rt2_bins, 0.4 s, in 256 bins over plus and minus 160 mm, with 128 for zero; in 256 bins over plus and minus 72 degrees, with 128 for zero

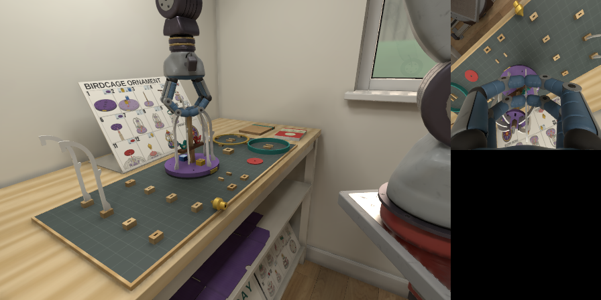R 706 -304 986, 0 1 -100, 94 34 1, 0, tips 18 -8 130, 18 5 130, -18 8 130, -18 -8 130. Base. Camera 641 311 1105, -4 -94 -33, -100 5 -2

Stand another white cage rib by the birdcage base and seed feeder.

0 124 120 115 127 128 111 255 128 128 128 128 128 128 128 128 128 128 128 128 128 128 128
